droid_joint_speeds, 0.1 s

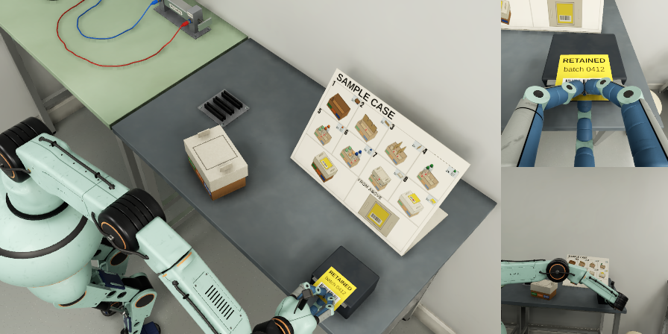R joints 76 73 47 78 75 2, 363 -638 81, 90 12 -41, -9 -89 -45, 4, tips 0 -10 146, 9 4 146, -9 5 146. Torso joints 287. Base. Camera -41 -926 1217, 35 48 -80, 80 -60 -1

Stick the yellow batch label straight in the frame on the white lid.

[0.00, -0.05, 0.04, 0.00, 0.00, 0.01, 1.00, 0.000, 0.000, 0.000, 0.000, 0.000, 0.000, 0.000, 0.000, 0.000, 0.000, 0.000, 0.000, 0.00]
